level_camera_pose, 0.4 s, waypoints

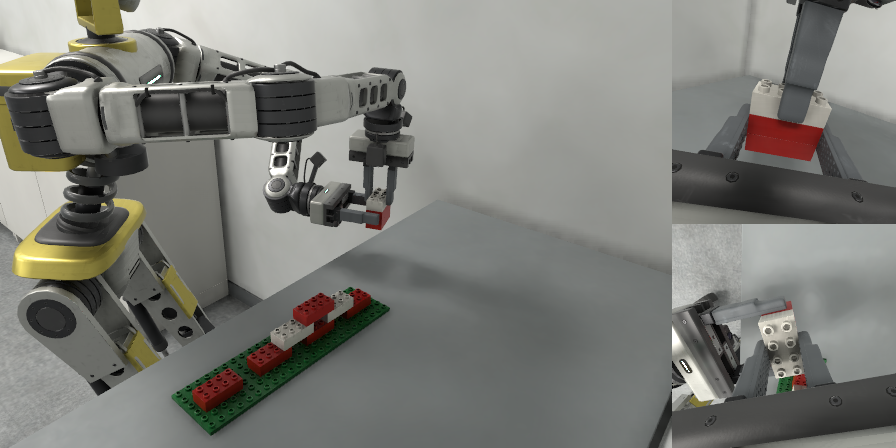R 87 413 923, 0 100 0, 94 0 -34, 30. L 87 444 924, 94 0 -34, -34 0 -94, 63. Base. Camera 570, 1 46 89, 100 -1 0
R522603481500600500594500466030 L522611481594500466466500406063 B500500500

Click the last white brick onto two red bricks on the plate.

R519595477500600500594500466021 L522611481594500466466500406053
